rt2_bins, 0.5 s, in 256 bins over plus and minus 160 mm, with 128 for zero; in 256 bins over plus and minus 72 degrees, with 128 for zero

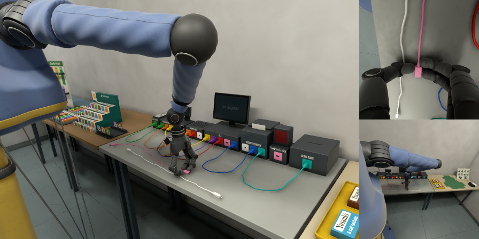R 419 -537 2, -1 -8 -100, 99 -10 0, 13, tips 0 -21 158, 15 10 159, -15 18 160. Base. Camera -368 -1119 570, 77 56 -31, 57 -82 -9

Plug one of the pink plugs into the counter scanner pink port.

0 128 128 128 128 128 128 255 128 145 119 128 117 121 128 114 121 128 128 128
